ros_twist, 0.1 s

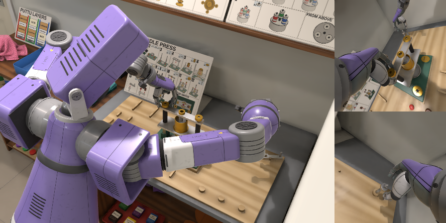R 626 -380 146, 0 0 -100, 100 0 0, 52, tips 15 14 124, 24 80 125, 6 80 125, -10 40 66. L 487 -28 230, 0 0 -100, -75 66 0, 31, tips 15 -23 125, 24 -69 125, 6 -69 125, -10 -40 62. Base. Camera -414 -585 1100, 65 39 -65, 52 -85 1

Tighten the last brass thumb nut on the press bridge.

right_twist: {linear: {x: 0.000, y: 0.000, z: 0.000}, angular: {x: 0.00, y: 0.00, z: 0.00}}
right_gripper: {position: 0.052}
right_thumb: {thumb_x: 0.000, thumb_y: 0.000, thumb_z: 0.000}
right_index: {index_x: 0.000, index_y: 0.000, index_z: 0.000}
right_middle: {middle_x: 0.000, middle_y: 0.000, middle_z: 0.000}
right_ring: {ring_x: 0.000, ring_y: 0.000, ring_z: 0.000}
left_twist: {linear: {x: -0.002, y: 0.005, z: -0.003}, angular: {x: 0.05, y: -0.03, z: 1.90}}
left_gripper: {position: 0.031}
left_thumb: {thumb_x: 0.000, thumb_y: 0.000, thumb_z: 0.000}
left_index: {index_x: 0.000, index_y: 0.000, index_z: 0.000}
left_middle: {middle_x: 0.000, middle_y: 0.000, middle_z: 0.000}
left_ring: {ring_x: 0.000, ring_y: 0.003, ring_z: 0.011}
cmd_vel: {linear: {x: 0.000, y: 0.000}, angular: {z: 0.00}}
